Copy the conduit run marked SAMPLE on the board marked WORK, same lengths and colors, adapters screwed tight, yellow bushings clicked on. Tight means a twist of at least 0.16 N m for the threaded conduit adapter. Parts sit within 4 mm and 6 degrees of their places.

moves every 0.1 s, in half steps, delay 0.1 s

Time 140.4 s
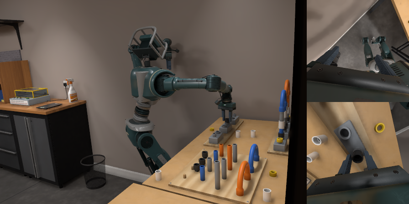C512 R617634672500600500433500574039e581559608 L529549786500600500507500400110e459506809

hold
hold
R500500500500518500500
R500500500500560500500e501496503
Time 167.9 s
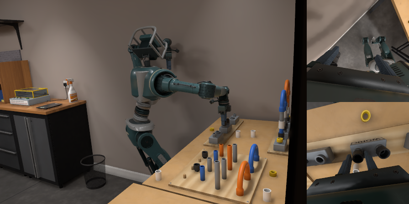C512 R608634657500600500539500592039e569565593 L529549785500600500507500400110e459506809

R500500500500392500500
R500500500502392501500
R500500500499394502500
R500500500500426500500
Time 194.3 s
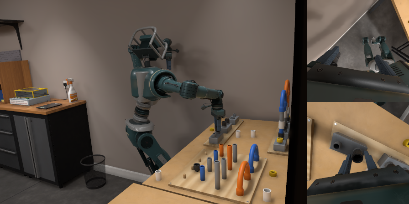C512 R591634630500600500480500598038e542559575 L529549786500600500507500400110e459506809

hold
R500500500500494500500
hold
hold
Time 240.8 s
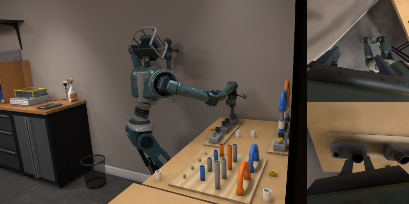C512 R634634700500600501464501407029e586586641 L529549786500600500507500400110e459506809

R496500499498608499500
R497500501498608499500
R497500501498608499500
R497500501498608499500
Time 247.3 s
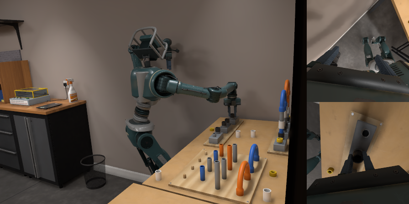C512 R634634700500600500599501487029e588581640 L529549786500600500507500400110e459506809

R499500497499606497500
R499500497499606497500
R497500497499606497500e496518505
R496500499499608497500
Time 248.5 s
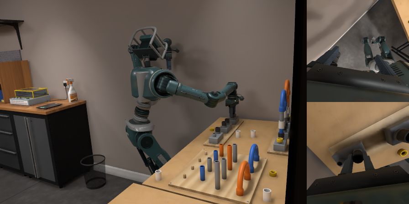C512 R634634700500600501423500436029e585589642 L529549786500600500507500400110e459506809

R497500501498576499500
R497500501498550499500
R497500501498524499500
hold
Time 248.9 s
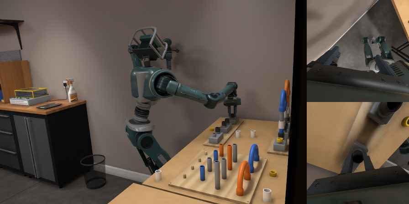C512 R634634699500600500401500486029e585591643 L529549785500600500507500400110e459506809

R497500501500502500500
hold
R497500501500502500518
hold
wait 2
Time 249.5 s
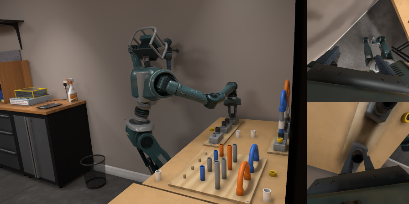C512 R634634699500600500401500490029e584591643 L529549786500600500507500400110e459506809

hold
hold
hold
hold
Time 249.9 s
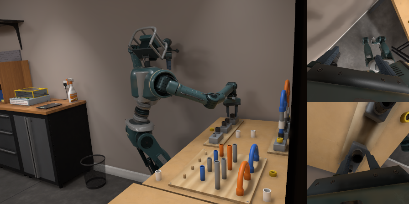C512 R633634700500600500400500490047e584591643 L529549786500600500507500400110e459506809

R500490500
R500468500
R489450496500494500500
R460452482500480500500e501486458
R432472471500466500500e497484426
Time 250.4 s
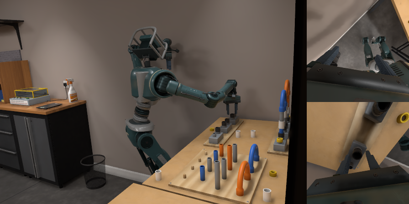C512 R632629699500600500401500489047e585589642 L529549786500600500507500400110e459506809

R416498463500462500500e490486415
R408516460499460502500e483490416
R406528461499460504500e477498422
R408532462499460504500
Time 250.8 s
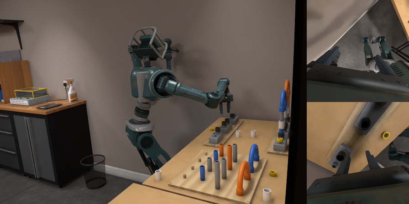C512 R616626692501600500407501464047e583586626 L529549785500600500507500400110e459506809

R409534463501462503500
R413538464501462503500
R424542468499460502500
R443540476499462502500
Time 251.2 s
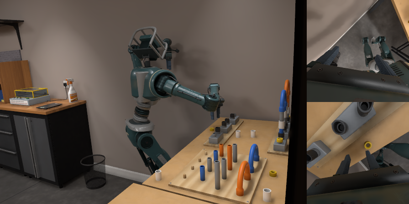C512 R598633684501600500420501439047e577588612 L529549785500600500507500400110e459506809

R465532484499470502500
R483524493499480502500
R494512498500490500500
R498506499
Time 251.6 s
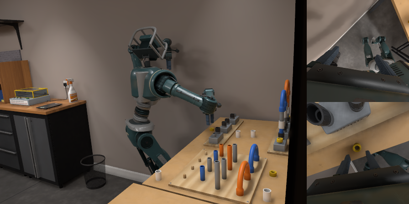C512 R589640680500600500436500423047e573589607 L529549785500600500507500400110e459506809

hold
hold
hold
R508504497
R514508491
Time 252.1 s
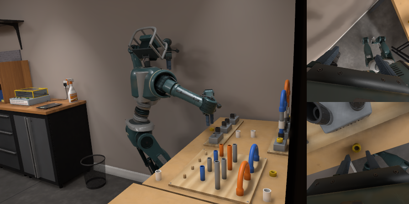C512 R589641680500600500437500422047e573590607 L529549786500600500507500400110e459506809

R514512491
R509516493
R505522498
R503526499
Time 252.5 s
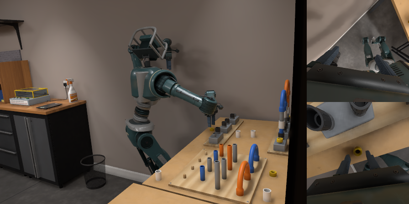C512 R592643679500600500437500423047e572590606 L529549785500600500507500400110e459506809

R500528500
R498526499
R500520500
R500512500
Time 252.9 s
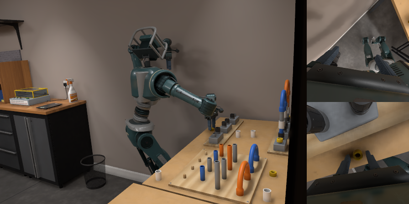C512 R592649679500600500437500423047e571592606 L529549785500600500507500400110e459506809

R500506500
hold
hold
R500500500502500501460
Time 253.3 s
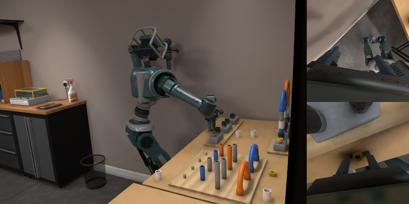C512 R592651679500600500437500423047e571592606 L529549786500600500507500400110e459506809

R500500500502500501460
R500500500500500500460
R500500500500500500467
hold
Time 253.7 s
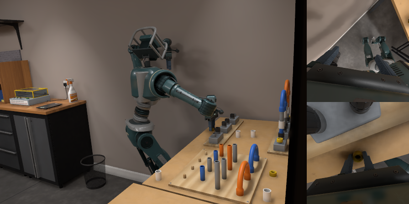C512 R592651679500600500437500423029e571592606 L529549785500600500507500400110e459506809

hold
R500496500
R505472504
R515448512499498502500
R540436529499484502500
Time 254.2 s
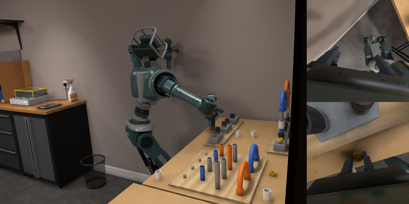C512 R593647679500600501437500422029e571591606 L529549785500600500507500400110e459506809

R564438544500470500500
R578442554500462500500
R583448558500462500500
R584452559500462500500
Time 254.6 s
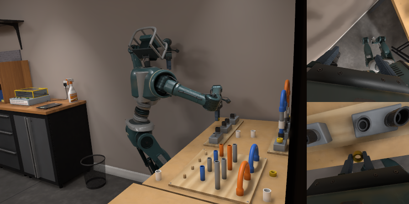C512 R606634689499600500455500411029e579588616 L529549786500600500507500400110e459506809

R586456559501462498500
R588460560501462498500
R588468560501462498500
R581484557501462498500
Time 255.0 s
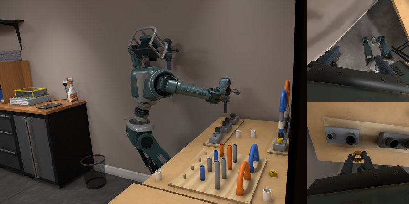C512 R624625701498600500481500402029e587582634 L529549785500600500507500400110e459506809

R571500549501462498500
R548514531501468498500
R525522514500476496500
R509518504499488497500
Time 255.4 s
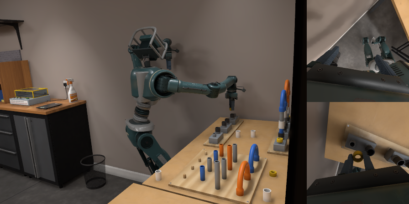C512 R636625710498600500506500400029e589576651 L529549786500600500507500400110e459506809

R502510501500496500500
hold
hold
hold
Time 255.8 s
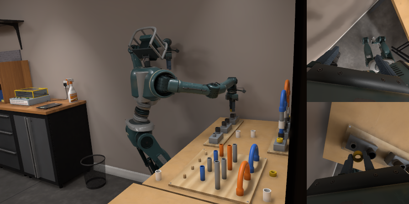C512 R637627711499600500510500401029e589577652 L529549786500600500507500400110e459506809

R512510507
R523518513
R524520516
R521516512
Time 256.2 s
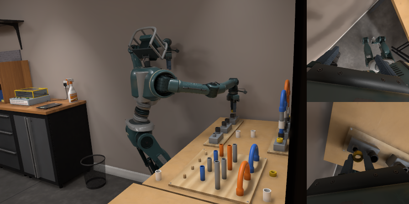C512 R640630712499600500510500400029e589576656 L529549786500600500507500400110e459506809

R514512508
R507510503
R502516501
R500522500
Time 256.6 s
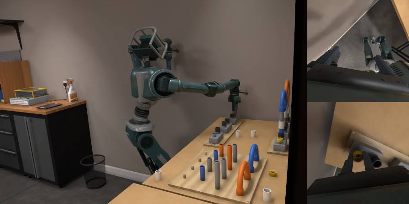C512 R642632714499600500510500401029e588576662 L529549786500600500507500400110e459506809

R500516500
hold
hold
R500512500
R500522500
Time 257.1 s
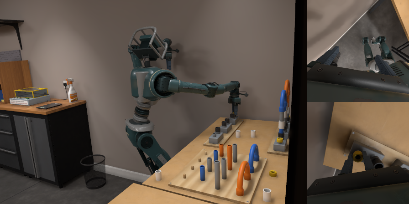C512 R642635714499600500510500400029e588577662 L529549786500600500507500400110e459506809

R500526500
R500532500
R500536500
R500538500
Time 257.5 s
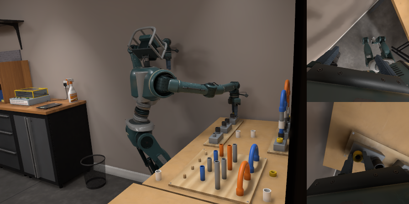C512 R642636714500600500510500400029e587578663 L529549785500600500507500400110e459506809

hold
hold
hold
hold
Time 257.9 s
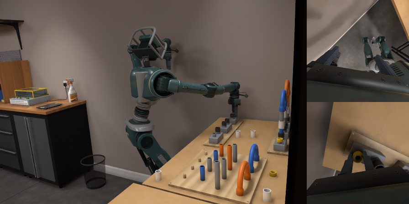C512 R642637714500600500510500400029e587578663 L529549785500600500507500400110e459506809

R500518500
R500504500
R500496500
R500492500
R500490500
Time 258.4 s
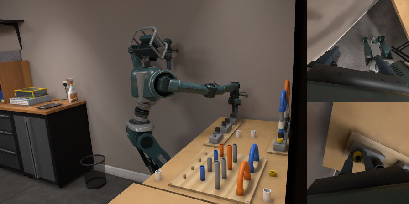C512 R642637714499600500510500400029e587578662 L529549786500600500507500400110e459506809

hold
hold
R498498499
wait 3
R500500500500500500500
hold
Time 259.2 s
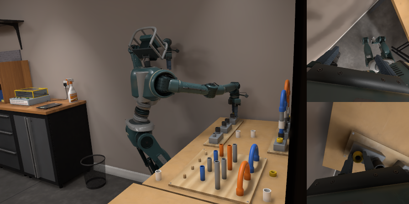C512 R642637714499600500510500400029e587578662 L529549786500600500507500400110e459506809

hold
hold
R500500500500500500510
hold
hold
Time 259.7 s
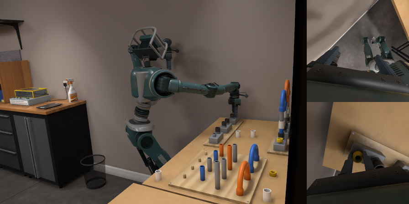C512 R642637714499600500510500400033e587578662 L529549785500600500507500400110e459506809

hold
R500494500
R500464500
R498434495499500497500
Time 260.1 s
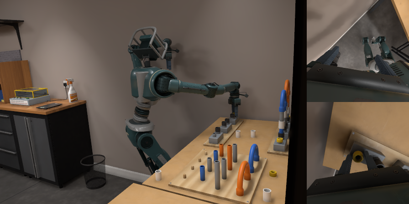C512 R642636714499600500510500400039e587578662 L529549786500600500507500400110e459506809

R490416477
R478420453500500500500
R466440427
R458462409
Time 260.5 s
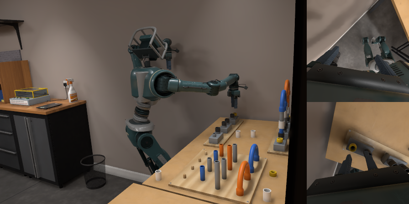C512 R639619707501600500510500401039e590573653 L529549786500600500507500400110e459506809

R454480398
R454490396
R453498396
R453500396
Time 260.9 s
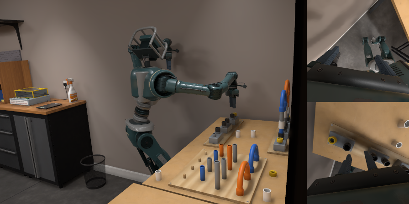C512 R630615686501600500510500401039e588574628 L529549785500600500507500400110e459506809

R453502396
R453502396
R453502396
R453502396
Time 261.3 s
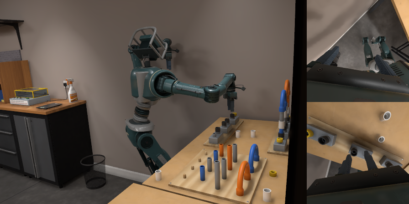C512 R621615664501600500510500400039e578574606 L529549786500600500507500400110e459506809

R453502396
R452500398
R453500396
R454500396
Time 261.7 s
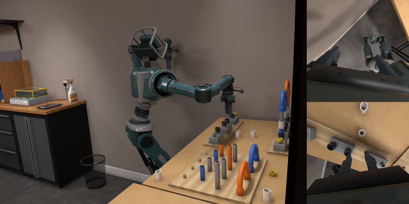C512 R611615642501600500510500400039e563569588 L529549785500600500507500400110e459506809

R454500396
R454500398
R453500396499500502500
R453500396
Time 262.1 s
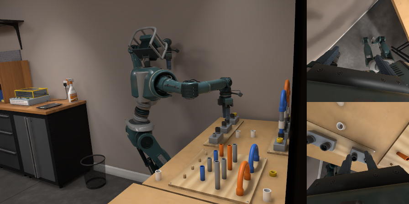C512 R601615621501600500510500400039e544559575 L529549785500600500507500400110e459506809

R454498396
R454498398
R454500398e419462494
R454500396e425470499
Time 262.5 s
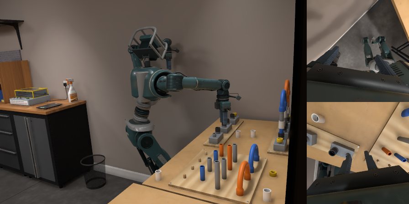C512 R592615599500600500510500400039e525548571 L529549786500600500507500400110e459506809

R454500396e435476502
R452500398e442478505
R452500398e448486506
R454500398
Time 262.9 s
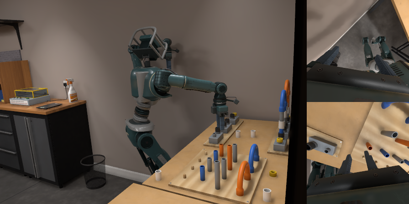C512 R582615577500600500510500400039e510542571 L529549785500600500507500400110e459506809

R454500396
R454500398
R454500398499500502500
R454500398
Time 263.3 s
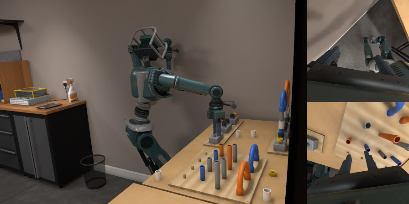C512 R572615556501600500510500400039e502540572 L529549786500600500507500400110e459506809

R454506398e490516498
R455514401
R461530414
R470540435
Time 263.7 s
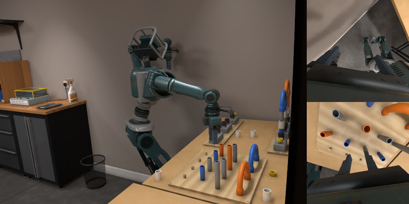C512 R563618534500600500510500400039e500543572 L529549785500600500507500400110e459506809

R483538461
R493528484
R500516496
R500508500
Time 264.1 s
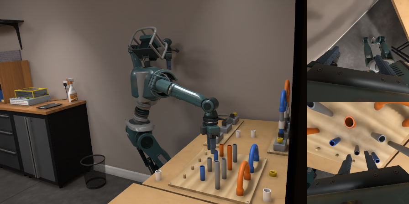C512 R560625527500600500510500400039e502547571 L529549785500600500507500400110e459506809

hold
hold
hold
R494506504
R488512508
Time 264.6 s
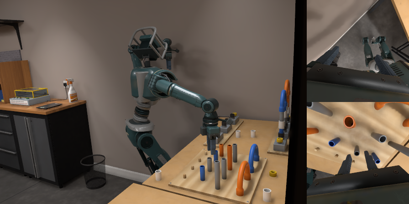C512 R560625527500600500510500400039e503547571 L529549786500600500507500400110e459506809

R488514508
R492518505
R497534503
R499550502
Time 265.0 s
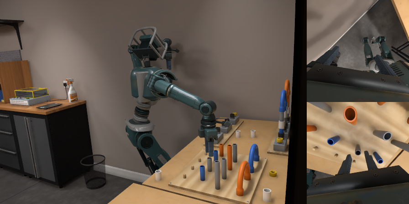C512 R558629529500600500510500400039e501547571 L529549786500600500507500400110e459506809

R500552500
R498544499
R500532500
R500520500
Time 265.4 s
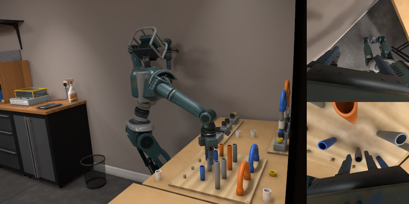C512 R558639529500600500510500400039e504550570 L529549785500600500507500400110e459506809

hold
R500502500
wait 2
R500500500500498500461
Re498504499
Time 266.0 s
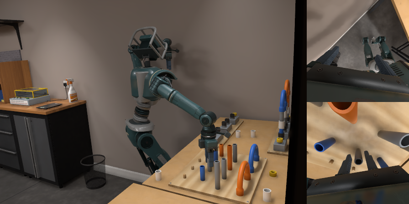C512 R558641529500600500510500400039e505551570 L529549786500600500507500400110e459506809

hold
hold
hold
hold
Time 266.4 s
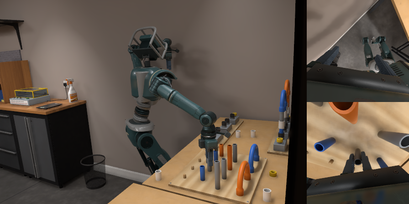C512 R558641529500600500511500401021e504552570 L529549785500600500507500400110e459506809

R500486500
R500458500
R506432513e478474507
R515418534502502501500e475468510
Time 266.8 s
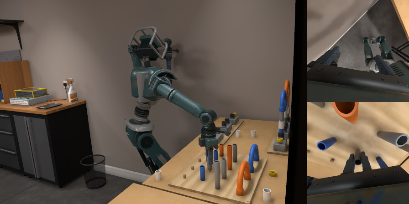C512 R558637529500600500511500401020e503550570 L529549785500600500507500400110e459506809

R527424558e481464510
R536442578e486468509
R544460592e495474507
R545474599500500500500e503484503
